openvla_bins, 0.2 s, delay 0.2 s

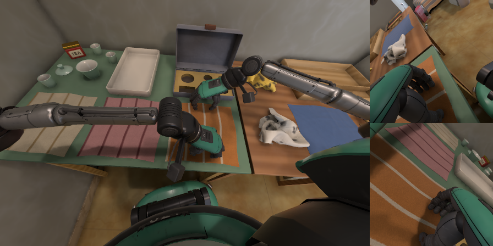R 77 -65 512, -6 49 87, -100 -7 -3, 48, tips 15 15 124, 21 78 125, 4 78 125, -12 79 122, -27 81 109. L 62 103 414, -6 49 87, -100 -6 -3, 48, tips 15 -15 125, 21 -78 125, 4 -78 125, -12 -79 122, -27 -81 109. Base. Head -15 47. Camera 421, 6 -50 -87

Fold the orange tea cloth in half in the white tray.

128 128 128 128 128 128 77 128 129 128 128 126 128 128 127 128 128 126 128 128 125 128 128 128 128 128 128 128 69 128 127 128 128 129 128 128 130 128 128 130 128 128 130 128 128 128 128 128 128
